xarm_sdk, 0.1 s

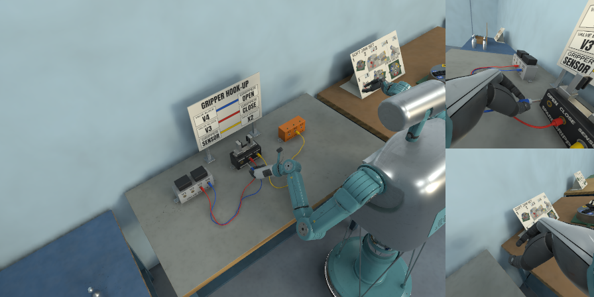R 520 -370 231, 74 34 -57, 42 -91 0, 15, tips 15 26 124, 15 68 126, 6 43 74. L 558 356 82, 81 -3 -59, -5 -100 -1, 2, tips 18 -35 125, 16 -59 126, 6 -45 63. Base. Camera -293 901 1301, 63 -30 -72, -54 -83 -14
right.set_servo_cartesian([519.6, -369.6, 231.1, 179.8, -54.9, 25.1])
right.set_gripper_position(129)
right.move_thumb(15.1, 26.0, 124.0)
right.move_index(15.5, 67.5, 125.5)
right.move_middle(6.1, 43.5, 74.3)
left.set_servo_cartesian([557.8, 355.9, 82.1, -179.4, -54.0, -3.1])
left.set_gripper_position(16)
left.move_thumb(17.9, -35.2, 124.7)
left.move_index(15.7, -58.9, 125.6)
left.move_middle(6.4, -45.1, 63.0)
base.move(0.0, 0.0, 0.0)

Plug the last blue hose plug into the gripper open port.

right.set_servo_cartesian([519.6, -369.5, 231.2, 179.9, -55.0, 25.1])
right.move_thumb(15.3, 25.8, 124.0)
right.move_index(15.5, 68.4, 125.3)
right.move_middle(6.0, 43.7, 73.9)
left.set_servo_cartesian([578.8, 357.1, 63.0, -179.9, -54.8, -0.7])
left.set_gripper_position(0)
left.move_thumb(18.9, -46.3, 121.2)
left.move_index(17.7, -48.4, 122.1)
left.move_middle(6.3, -45.1, 62.8)
